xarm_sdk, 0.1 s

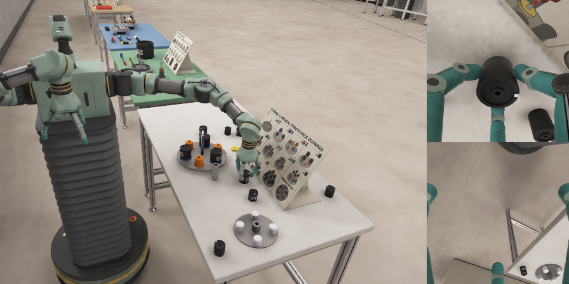R 383 -10 321, 0 0 -100, 0 100 0, 142, tips 0 -82 147, 71 41 147, -71 41 147. L 456 656 36, 0 0 -100, 30 95 0, 43, tips 0 29 147, 25 -15 147, -25 -15 147. Base. Camera 1415 73 866, -78 34 -52, 37 93 5
right.set_servo_cartesian([383.0, -10.1, 320.9, -180.0, -0.2, 179.9])
right.set_gripper_position(850)
right.move_thumb(0.0, -81.8, 146.7)
right.move_index(70.8, 40.8, 146.7)
right.move_middle(-70.7, 40.8, 146.7)
left.set_servo_cartesian([456.3, 655.5, 36.4, 180.0, 0.0, 162.3])
left.set_gripper_position(255)
left.move_thumb(0.0, 29.2, 146.8)
left.move_index(25.4, -14.8, 146.9)
left.move_middle(-25.4, -14.8, 147.1)
base.move(0.0, 0.0, 0.0)

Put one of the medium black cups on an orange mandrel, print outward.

right.set_servo_cartesian([383.0, -9.8, 321.0, -180.0, -0.2, 179.9])
right.move_index(70.7, 40.7, 146.8)
right.move_middle(-70.7, 40.7, 146.8)
left.set_servo_cartesian([456.3, 655.7, 36.1, 180.0, 0.0, 162.3])
left.set_gripper_position(152)
left.move_thumb(0.0, 13.2, 140.8)
left.move_index(6.3, -3.8, 137.9)
left.move_middle(-5.4, -3.8, 138.1)
base.move(0.1, 0.0, 0.0)
